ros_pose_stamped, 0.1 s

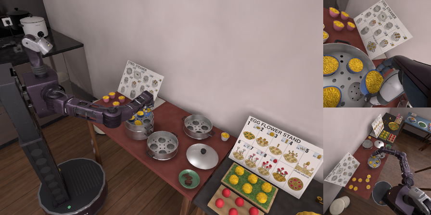R 568 -233 193, 0 -1 -100, 63 77 -1, 48, tips 13 10 105, 20 69 105, 5 70 105, -8 35 48, -18 34 43. Base. Camera 20 -1142 1044, 47 64 -61, 83 -56 4
pose: {position: {x: 0.5677, y: -0.2328, z: 0.1931}, orientation: {x: -0.336, y: -0.942, z: 0.004, w: 0.001}}
gripper: {position: 0.0476}
thumb: {thumb_x: 0.0125, thumb_y: 0.0095, thumb_z: 0.1047}
index: {index_x: 0.0198, index_y: 0.0695, index_z: 0.1051}
middle: {middle_x: 0.0053, middle_y: 0.0700, middle_z: 0.1052}
ring: {ring_x: -0.0083, ring_y: 0.0347, ring_z: 0.0477}
little: {little_x: -0.0182, little_y: 0.0340, little_z: 0.0434}
base: {forward: 0.0000, left: 0.0000, turn_left: 0.000}

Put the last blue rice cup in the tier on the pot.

pose: {position: {x: 0.5679, y: -0.2336, z: 0.1897}, orientation: {x: -0.336, y: -0.942, z: 0.003, w: -0.001}}
gripper: {position: 0.0332}
thumb: {thumb_x: 0.0139, thumb_y: 0.0254, thumb_z: 0.1027}
index: {index_x: 0.0189, index_y: 0.0614, index_z: 0.1044}
middle: {middle_x: 0.0053, middle_y: 0.0622, middle_z: 0.1034}
ring: {ring_x: -0.0084, ring_y: 0.0344, ring_z: 0.0483}
little: {little_x: -0.0179, little_y: 0.0340, little_z: 0.0434}
base: {forward: 0.0002, left: -0.0001, turn_left: 0.000}
